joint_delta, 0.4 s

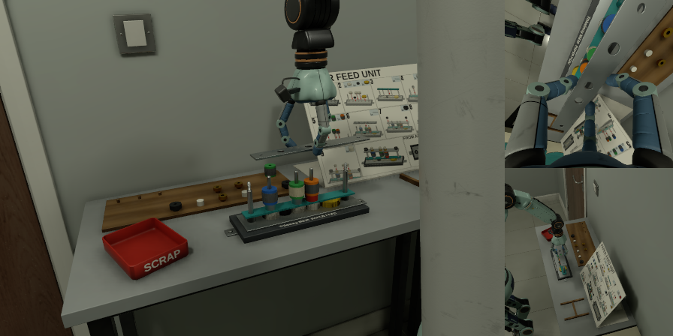R joints -4 14 118 0 38 7, 405 29 156, 2 1 -100, 100 -4 2, 50, tips 0 -28 148, 30 20 147, -30 20 146. Torso joints 271. Base. Camera -199 371 357, 89 -31 -34, -36 -93 -7

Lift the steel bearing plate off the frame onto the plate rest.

R619510501522494385485t500510497i499493499m501493499 B500500500
